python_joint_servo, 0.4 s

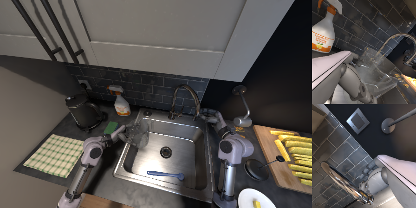R joints 25 -1 104 35 -56 55, 667 -133 1145, 38 90 -20, 92 -39 0, 9, tips 15 35 124, 22 60 126, 5 59 125, -12 60 122, -31 61 109. L joints 3 23 115 66 -54 40, 529 191 1029, 12 -92 -37, -99 -13 -1, 96, tips 15 9 123, 26 -110 122, 5 -107 126, -16 -103 122, -39 -98 105. Torso joints 581. Base. Head 12 46. Camera 239 17 1615, 68 14 -72, 21 -98 0
right.servo_j([0.442, -0.010, 1.818, 0.618, -0.975, 0.964])
right.gripper.move(0.009)
right.move_thumb(0.015, 0.035, 0.124)
right.move_index(0.022, 0.060, 0.126)
right.move_middle(0.005, 0.059, 0.125)
right.move_ring(-0.012, 0.060, 0.122)
right.move_little(-0.031, 0.061, 0.109)
left.servo_j([0.059, 0.407, 2.012, 1.146, -0.938, 0.691])
left.gripper.move(0.096)
left.move_thumb(0.015, 0.009, 0.123)
left.move_index(0.026, -0.110, 0.122)
left.move_middle(0.005, -0.107, 0.126)
left.move_ring(-0.016, -0.103, 0.122)
left.move_little(-0.039, -0.098, 0.105)
torso.move(0.581)
base.move(0.000, 0.000, 0.000)
head.move(0.209, 0.803)

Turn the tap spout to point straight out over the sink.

right.servo_j([0.410, -0.066, 1.886, 0.674, -1.071, 0.897])
right.gripper.move(0.010)
right.move_thumb(0.015, 0.034, 0.124)
right.move_index(0.022, 0.060, 0.125)
right.move_middle(0.005, 0.059, 0.126)
left.servo_j([0.059, 0.408, 2.013, 1.147, -0.937, 0.691])
left.gripper.move(0.087)
left.move_thumb(0.015, -0.013, 0.124)
left.move_index(0.025, -0.082, 0.128)
left.move_middle(0.005, -0.081, 0.126)
left.move_ring(-0.017, -0.098, 0.123)
